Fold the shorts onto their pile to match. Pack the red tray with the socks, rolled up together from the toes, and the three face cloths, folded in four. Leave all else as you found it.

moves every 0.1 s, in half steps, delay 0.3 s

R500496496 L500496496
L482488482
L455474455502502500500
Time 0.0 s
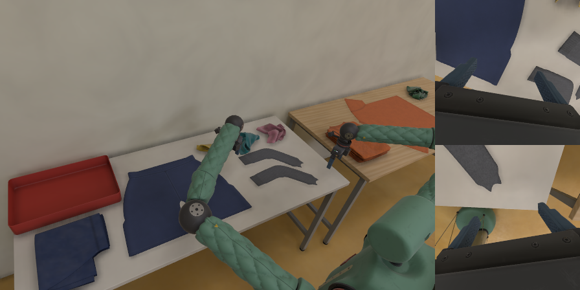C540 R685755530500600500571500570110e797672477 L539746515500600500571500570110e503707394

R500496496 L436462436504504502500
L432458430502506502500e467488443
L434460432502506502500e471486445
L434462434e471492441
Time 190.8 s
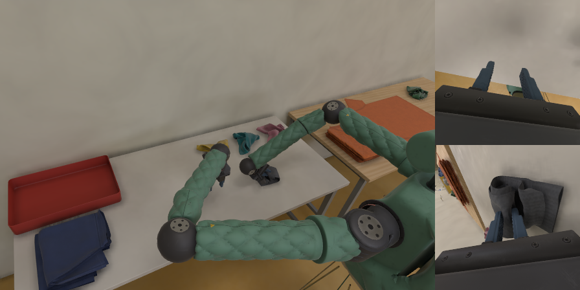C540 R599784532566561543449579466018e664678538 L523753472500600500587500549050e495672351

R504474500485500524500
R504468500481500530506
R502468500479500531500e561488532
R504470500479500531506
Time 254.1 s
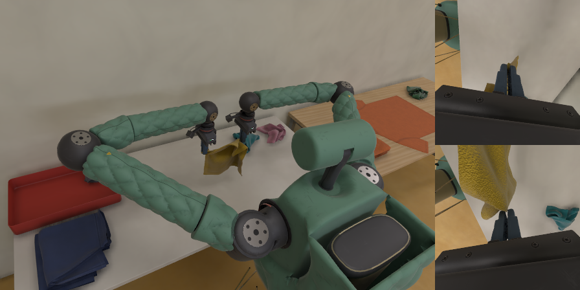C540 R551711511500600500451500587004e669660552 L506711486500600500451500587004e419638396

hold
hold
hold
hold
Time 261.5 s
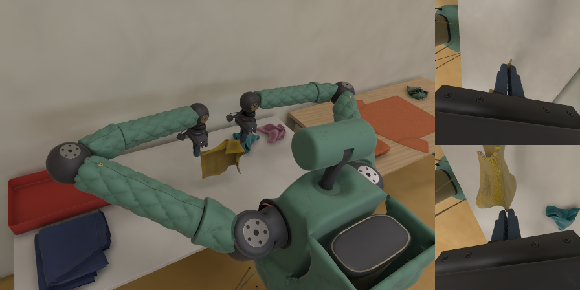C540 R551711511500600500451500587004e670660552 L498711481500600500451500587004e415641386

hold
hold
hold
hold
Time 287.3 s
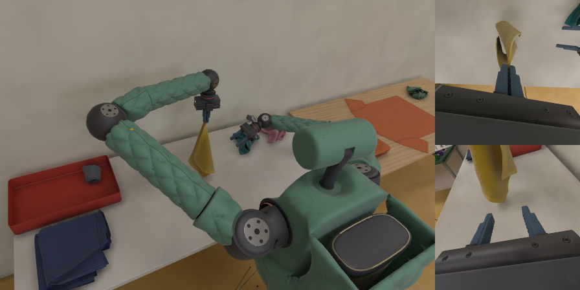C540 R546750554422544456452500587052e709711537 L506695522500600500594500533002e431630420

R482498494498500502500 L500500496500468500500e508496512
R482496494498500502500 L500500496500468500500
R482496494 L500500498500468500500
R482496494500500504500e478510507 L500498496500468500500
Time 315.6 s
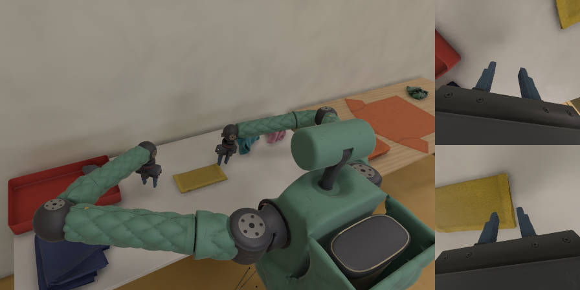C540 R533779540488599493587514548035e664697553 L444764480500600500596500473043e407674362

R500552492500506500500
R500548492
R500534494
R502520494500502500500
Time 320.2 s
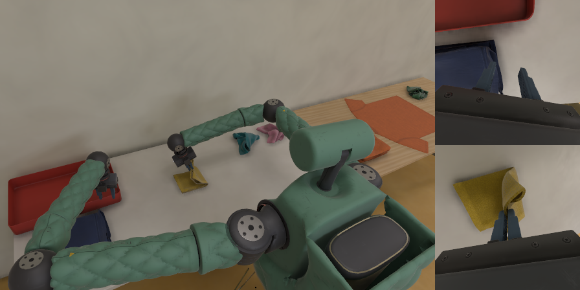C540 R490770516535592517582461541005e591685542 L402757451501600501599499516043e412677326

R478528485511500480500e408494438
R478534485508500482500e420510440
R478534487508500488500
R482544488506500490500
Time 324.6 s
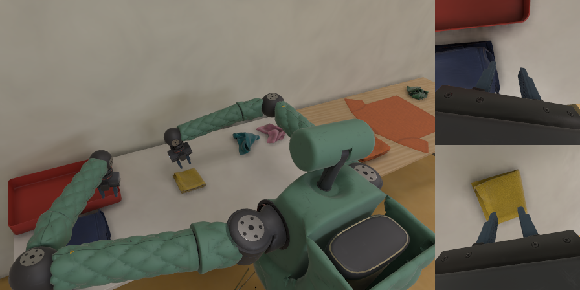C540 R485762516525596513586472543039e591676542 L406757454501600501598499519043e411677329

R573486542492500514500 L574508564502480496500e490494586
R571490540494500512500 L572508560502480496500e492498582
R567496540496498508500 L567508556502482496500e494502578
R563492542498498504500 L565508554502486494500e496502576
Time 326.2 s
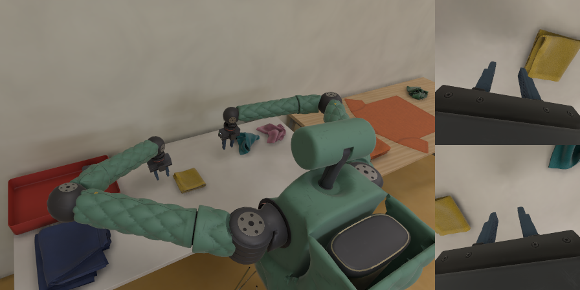C540 R541757553502600501588498548039e664676554 L458768498511599505588488545043e409677381

L502500498
hold
hold
hold
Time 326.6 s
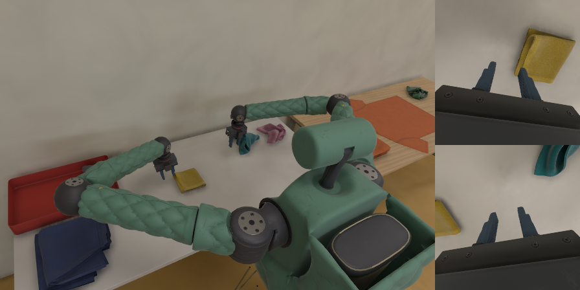C540 R549759558500600500587500549039e673677553 L463771501512599506588487545043e410678386

L520518509502500498500
L538540517504500494500
L545554521502500494500
L545552523502500494500e513534552
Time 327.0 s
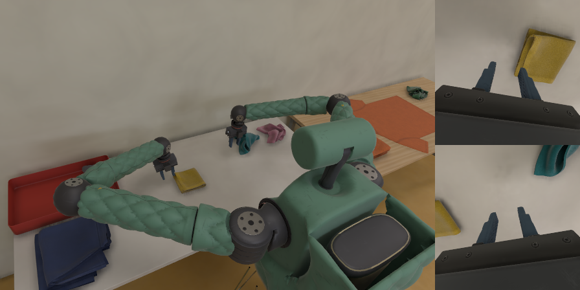C540 R549759558500600500587500549039e673677553 L463772501512599506588486545043e410678386

R502498498 L547552521504500494500e515530554
L542548519504500496500
L528536511
L512522502
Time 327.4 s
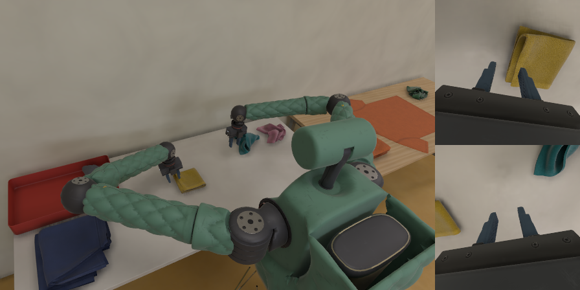C540 R549759558500600500587500549039e673677553 L471782506516598508588482545043e411684393

L502514498
L500512498500500498495
L504508500502500498500
L506504500502500496489
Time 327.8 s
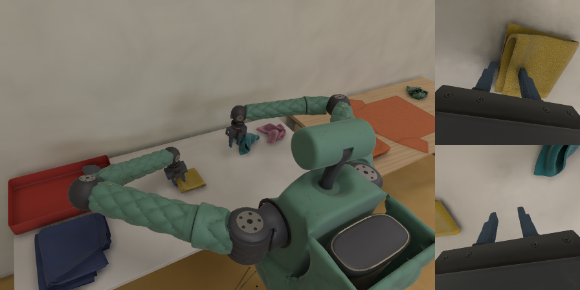C540 R549759558500600500587500549039e673678553 L477790508518598509587480544043e413688399

L508502502502500494500
L506502502504500492490
L508500502504500492490
L506502500504500492494
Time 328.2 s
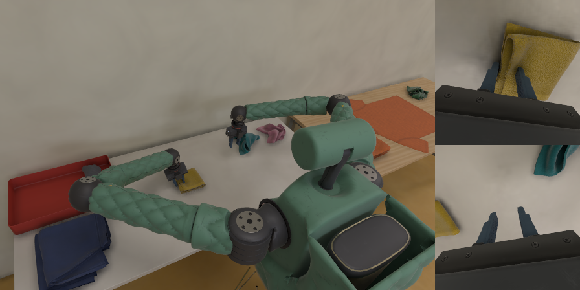C540 R549759558500600500587500549039e673678553 L477792509520597510587477544033e413690398

L508502500504500492500
L506502500504500494492
L508502500504500492500
L506502500504500492492
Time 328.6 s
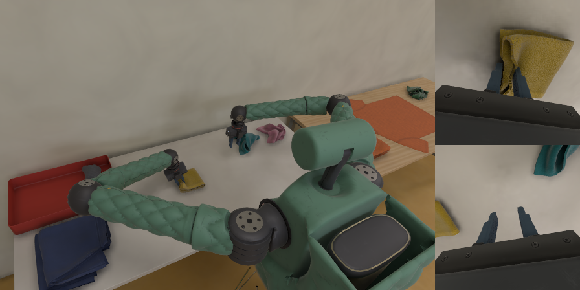C540 R549759558500600500587500549039e673678553 L479791510526596513585471543020e412692396

L506502500502500494492
L506502500502500496493
L506502500500500498493
L504502498500500500493
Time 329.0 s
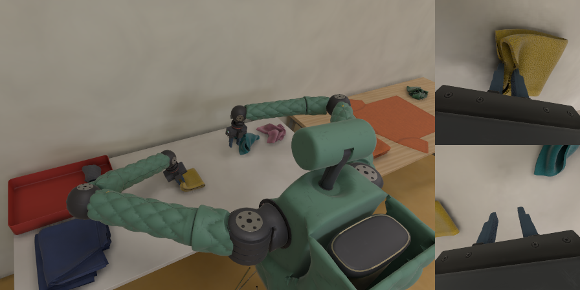C540 R549759558500600500587500549039e673678553 L480791510532593516583464542014e412694394

hold
hold
hold
L506488502498500502500
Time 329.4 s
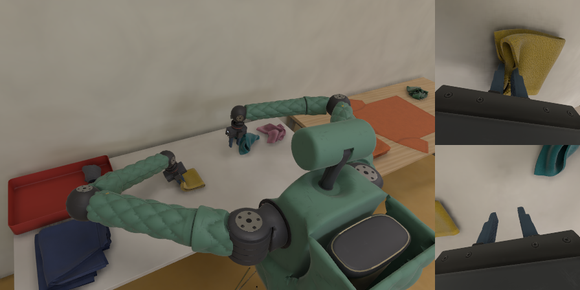C540 R549759558500600500587500549039e673678553 L480791510534592517582462542013e412694393

L510474504498500504500e505486526
L510464506
L508456504500500504500
L506452502498500504500
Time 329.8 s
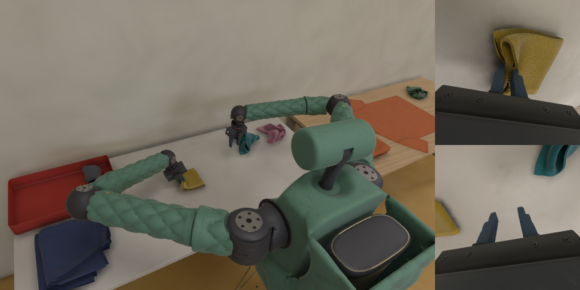C540 R549759558500600500587500549039e673678553 L480789511534593517583462542012e412694393

L504450500498500504500
L500448502496500506500
L496446500496498508500e504474518
L494444500496498508500e504466518
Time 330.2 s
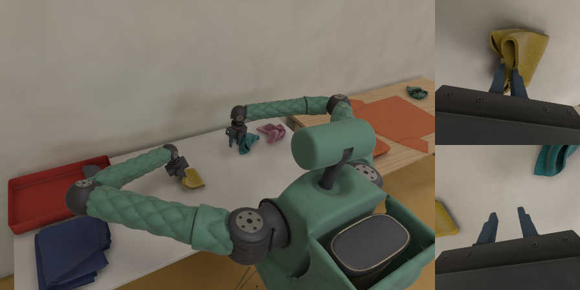C540 R549759558500600500587500549039e673678553 L482781512531594516583465542012e412689395

L490440502496498510500
L488438502494500510500
L486436502494500510500
L480430499496498510500
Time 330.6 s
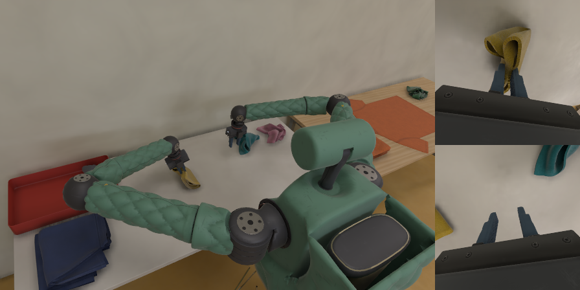C540 R549759558500600500587500549039e673678553 L480770512526595514585470544012e412683395

L480436499496498508500
L488456500
L498482500498500502500
hold
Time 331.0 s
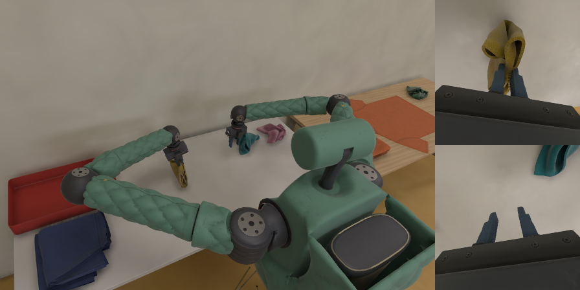C540 R549759558500600500587500549039e673677553 L476757513520597511586477546012e412676395

hold
hold
hold
hold
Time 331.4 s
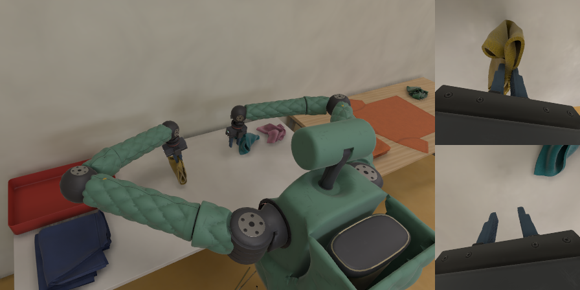C540 R549759558500600500587500549039e673678553 L475754513519598510586479546012e412673395

hold
hold
hold
hold
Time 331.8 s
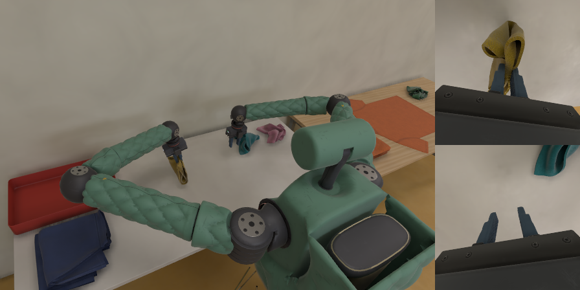C540 R549759558500600500587500549039e673677553 L475754513519598510586479546012e412673395

hold
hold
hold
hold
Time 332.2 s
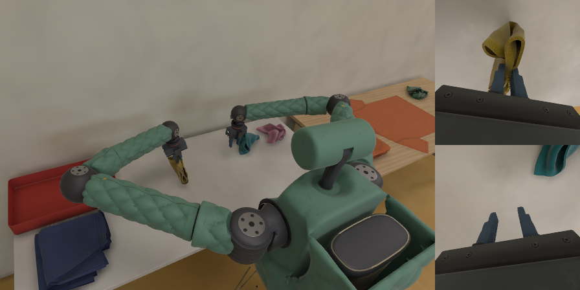C540 R549759558500600500587500549039e673677553 L475754513519598510586479546012e412673395

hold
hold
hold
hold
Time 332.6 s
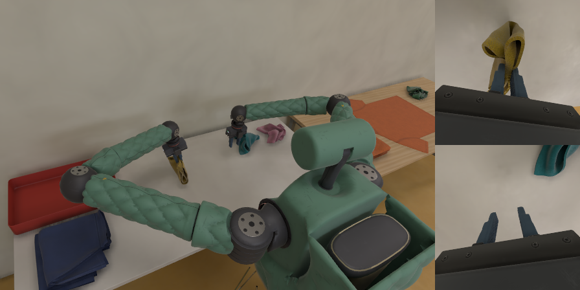C540 R549759558500600500587500549039e673677553 L475754513519598510586479546012e412673395

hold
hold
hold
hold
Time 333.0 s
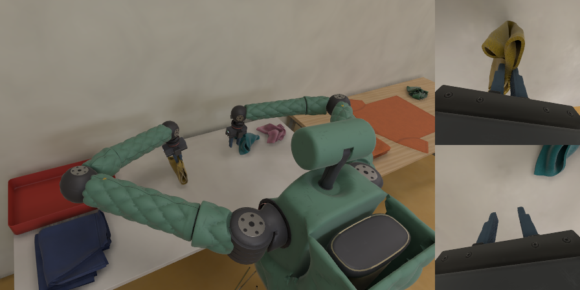C540 R549759558500600500587500549039e673677553 L475754513519598510586479546012e412673395

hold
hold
L474478491e498492492
L446460485502500498500e493488468
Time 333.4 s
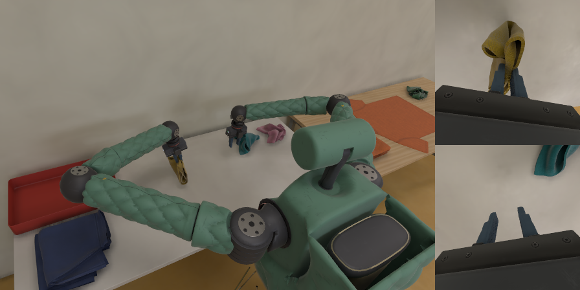C540 R549759558500600500587500549039e673677553 L475754513519598510586479546012e412673395

L430450480504498496500e491494458
L433454478502498496500e493498464
L431456478502498496500e493500462
L432460480e495502468
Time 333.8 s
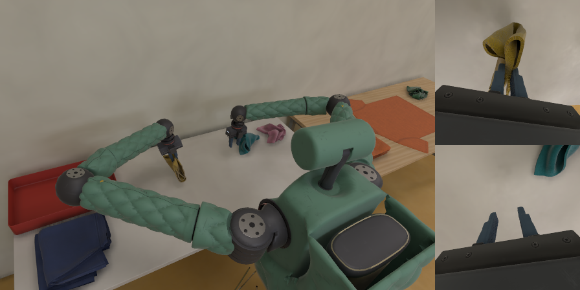C540 R549759558500600500587500549039e673678553 L468749511520597511586477546012e411672390

L432462482502500496500e497498472
L434470480
L433472478502498496500
L433476478502498496500
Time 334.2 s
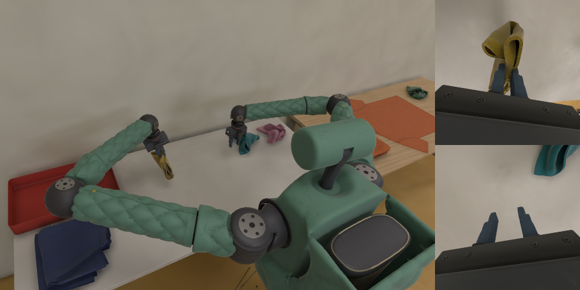C540 R549759558500600500587500549039e673677553 L454741507523597513585474546012e409670379

L433484478502500496500
L431488478502500496500e498506484
L432492480502500496500e498506484
L431494478504498496500e498510486
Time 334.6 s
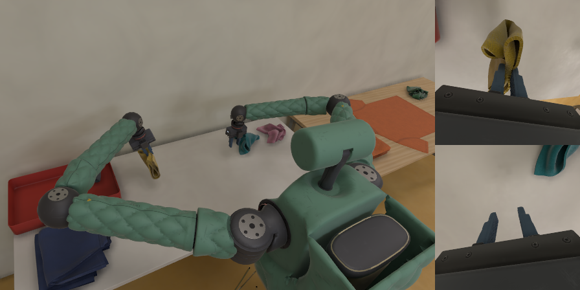C540 R549759558500600500587500549039e673678553 L439736503526596514584470546012e408671370

L431498476504498496500e500512488
L431498476504500494500e500508490
L429498476502500494500
L431494478502500494500
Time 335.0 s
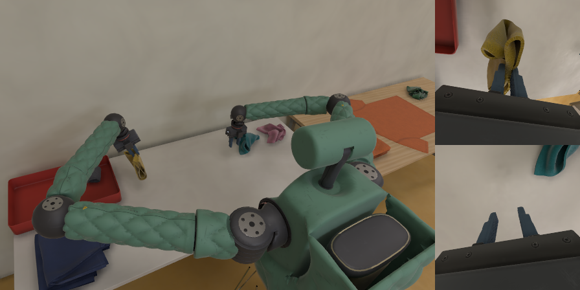C540 R549759558500600500587500549039e673677553 L424735499529594516582466546011e407672363

L429502476504500496500
L429504476504500496500
L429506474504500494500
L429506474504500494500e500506510
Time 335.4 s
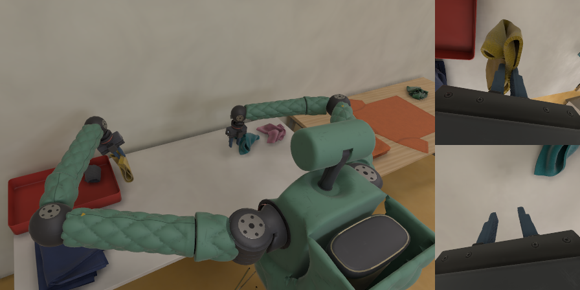C540 R549759558500600500587500549039e673678553 L408735494534592518581462545011e407674358

L429508474502500496500
L429510474502500496500
L429516472504500494500
L431516474
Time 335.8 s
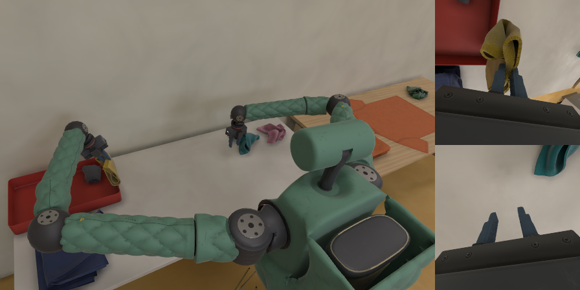C540 R549759558500600500587500549039e673678553 L392738489537590521579457544011e407676355

L458508483502498498500
L488500494
L502494498500500500500
hold
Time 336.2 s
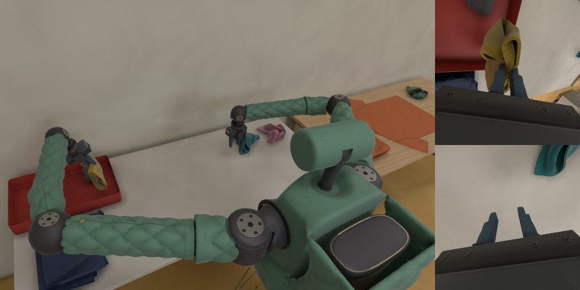C540 R549759558500600500587500549039e673678553 L377741484541588523577453543011e407678355

hold
hold
hold
hold
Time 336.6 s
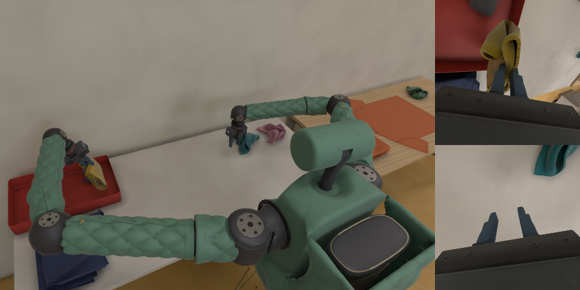C540 R549759558500600500587500549039e674678553 L377741484541588523577453543011e407679355

hold
hold
hold
hold
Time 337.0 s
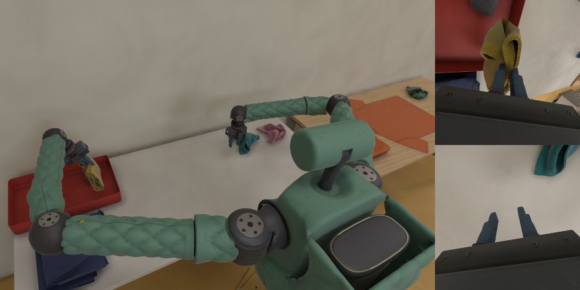C540 R549759558500600500587500549039e673678553 L377742484541588523577453543011e407679355

hold
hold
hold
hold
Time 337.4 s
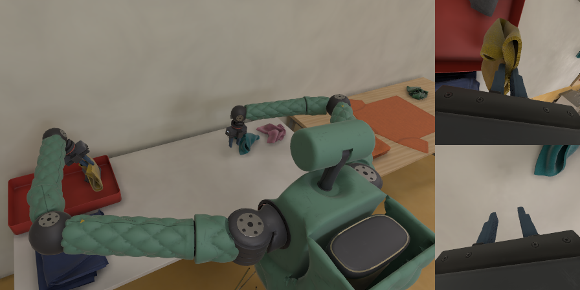C540 R549759558500600500587500549039e673678553 L377741484541588523577453543011e407679355

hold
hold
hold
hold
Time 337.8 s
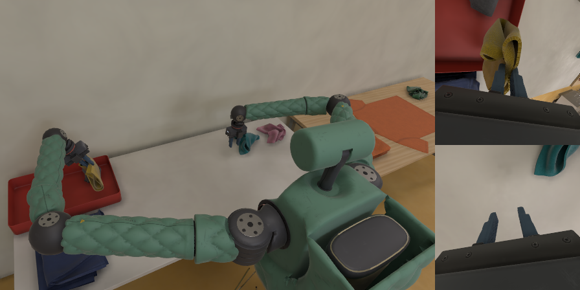C540 R549759558500600500587500549039e673678553 L377742484541588523577453543011e407679355

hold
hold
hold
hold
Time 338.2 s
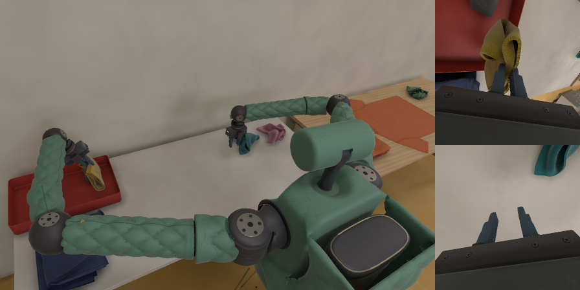C540 R549759558500600500587500549039e673678553 L377741484541588523577453543011e407679355

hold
L514518506502500498500
L526542513502500496500e499514530
L528554513502500496500
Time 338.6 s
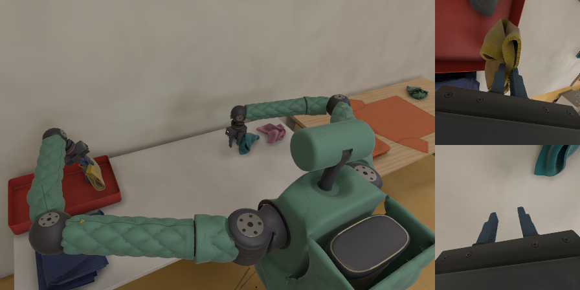C540 R549759558500600500587500549039e673678553 L377741484541588523577453543011e407679355

L520548509502500496500
L514546504504500496500
L510542502504500496500
L506538500502500496500
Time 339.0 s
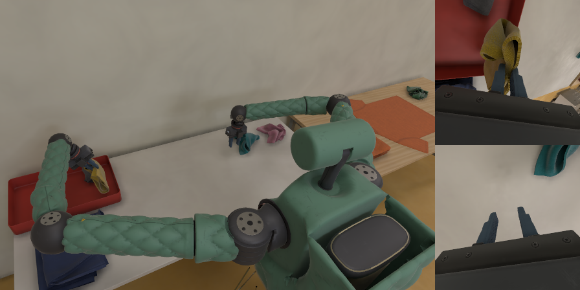C540 R549759558500600500587500549039e673677553 L380750486543587524576451543011e407680357

L502536498502500496500
L492534494504500494500
L480530485506500492500e499520530
L469530479506500492500
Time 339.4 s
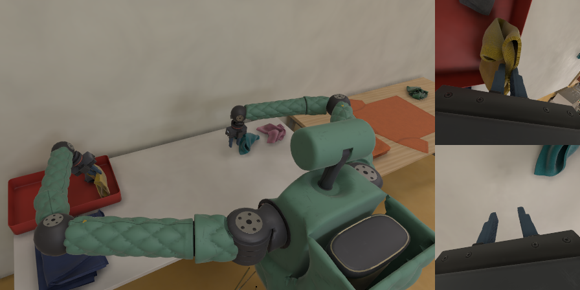C540 R549759558500600500587500549039e673678553 L382760487546585525574448542011e407685358

L461528475504500492500
L463534475504500494500
L467538479504500494500
L474540483504498494500
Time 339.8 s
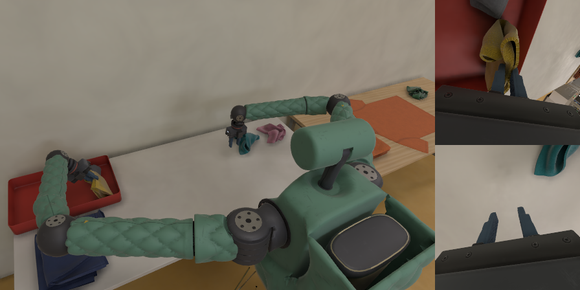C540 R549759558500600500587500549039e673677553 L376767484550582528571442540011e407688359

L478542485502500494500
L486540488502500496500
L492536492e503524542
L496536494502500498500
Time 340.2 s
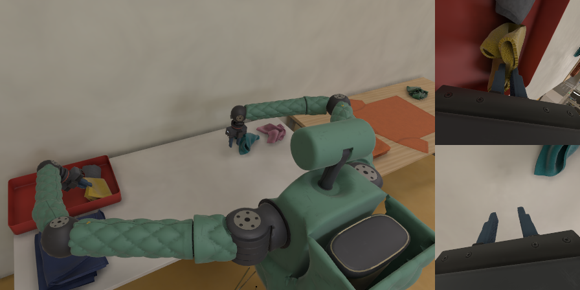C540 R549759558500600500587500549039e673677553 L369776480554578531568438538011e408693361

L498530498
L500520498
hold
hold
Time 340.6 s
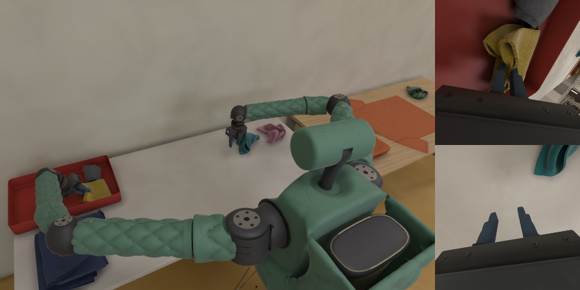C540 R549759558500600500587500549039e673677553 L367785478556577531567436537011e408697365

L504496498
L504498498500500500510
hold
L504496500500500500513
L506494502
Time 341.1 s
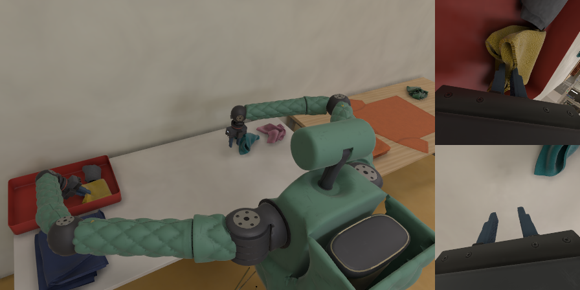C540 R549759558500600500587500549039e673677553 L367787478556576531567436537011e409699366

L508492502500500500514
L508488500
L504486500
L492486494
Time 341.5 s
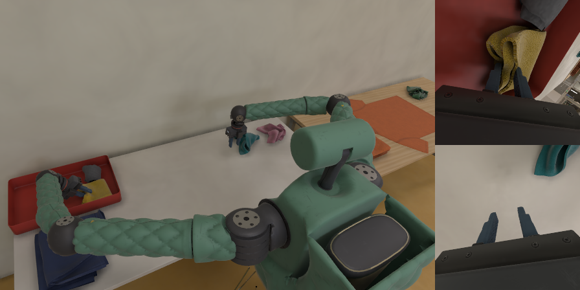C540 R549759558500600500587500549039e673678553 L367787479557576531567435537034e409699366

L478488485
L469490479
L469492479500500502503
L469492479
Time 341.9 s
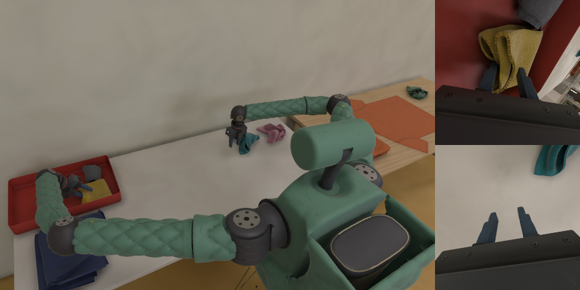C540 R549759558500600500587500549039e673677553 L366785478557576531567435537038e409699366

L473488479
L482472484496500508500e499488520
L490456488490500516500
L498444492487500522500
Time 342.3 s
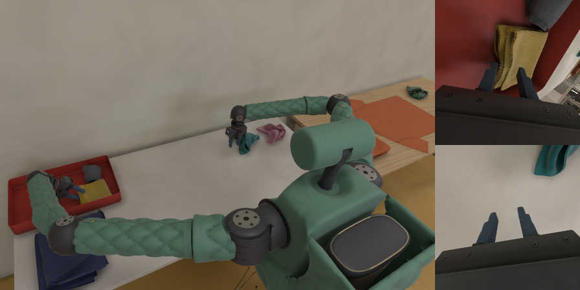C540 R549759558500600500587500549039e673677553 L359784474556577531567436537038e409699366

L502446492487500522500
L504448492489500522500
L506452494489500522500
L512452496487500522500
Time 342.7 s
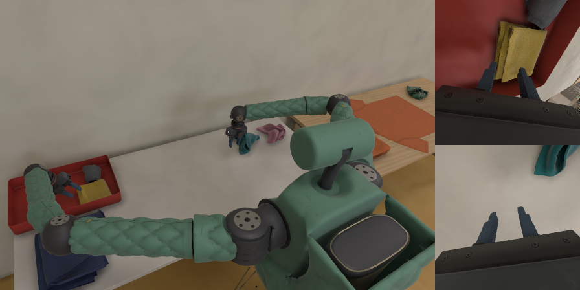C540 R549759558500600500587500549039e674677553 L356776472547584526574446541041e408693363

L516450498487500520500e498470506
L526452501487500520500
L532452503487500522500
L540452507487500522500
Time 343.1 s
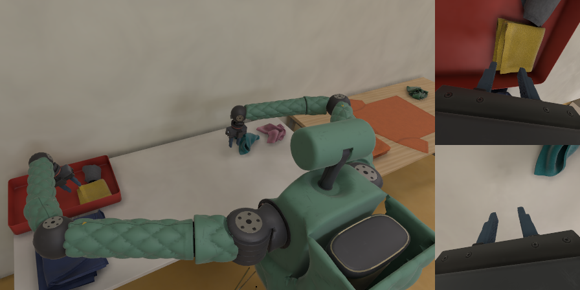C540 R549759558500600500587500549039e673678553 L358767471533593519581462545041e407686356

L546454509487500520500
L554456511487500520500
L554460511489500520500
L536472507494500512500
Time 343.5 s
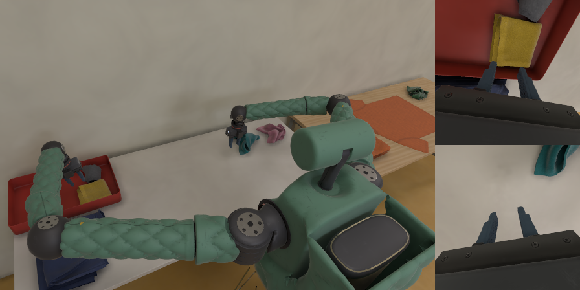C540 R549759558500600500587500549039e673678553 L364758472518598511585479548041e407679352

hold
hold
hold
R517520520502492498500 L526492503504510498500e500496512
